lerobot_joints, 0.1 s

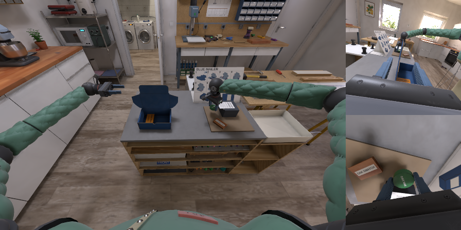R joints 84 51 -100 100 -108 81 -66, 806 -333 843, 10 -18 -98, 88 47 0, 53. L joints 48 56 -50 85 157 -72 91, 813 323 1007, -4 -100 0, -100 4 0, 56. Torso joints 668. Base. Camera 145 -1 1429, 70 -2 -71, -3 -100 0
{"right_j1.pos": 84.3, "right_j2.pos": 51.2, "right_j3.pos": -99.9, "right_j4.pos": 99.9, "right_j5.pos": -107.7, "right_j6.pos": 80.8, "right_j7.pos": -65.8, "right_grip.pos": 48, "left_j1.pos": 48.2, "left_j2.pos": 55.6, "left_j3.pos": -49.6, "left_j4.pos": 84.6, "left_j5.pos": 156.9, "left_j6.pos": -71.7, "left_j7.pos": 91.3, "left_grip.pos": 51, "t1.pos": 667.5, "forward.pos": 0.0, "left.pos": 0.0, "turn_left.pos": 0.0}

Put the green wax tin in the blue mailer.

{"right_j1.pos": 86.1, "right_j2.pos": 51.4, "right_j3.pos": -100.4, "right_j4.pos": 101.0, "right_j5.pos": -106.7, "right_j6.pos": 81.5, "right_j7.pos": -66.3, "right_grip.pos": 41, "left_j1.pos": 48.1, "left_j2.pos": 55.6, "left_j3.pos": -49.6, "left_j4.pos": 84.5, "left_j5.pos": 157.0, "left_j6.pos": -71.7, "left_j7.pos": 91.2, "left_grip.pos": 51, "t1.pos": 668.5, "forward.pos": 0.0, "left.pos": 0.1, "turn_left.pos": 0.0}
